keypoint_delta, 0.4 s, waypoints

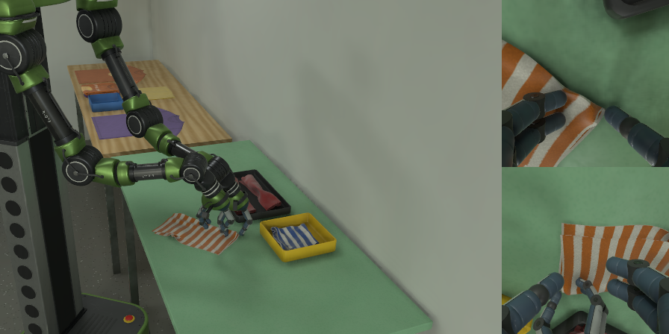R -87 913 1490, -2 96 28, -96 -10 28, 40, tips 0 -29 146, 12 28 147, -12 28 146. L -29 996 1587, -2 100 -7, 100 2 1, 35, tips 0 27 145, 12 -26 146, -12 -26 146. Base. Camera 1014, 1 43 90, 100 -3 0

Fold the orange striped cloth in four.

R500500500505501498497500500t500500500i500500500m500500500 L497503500483500500517500500t500488497i500508498m500509498
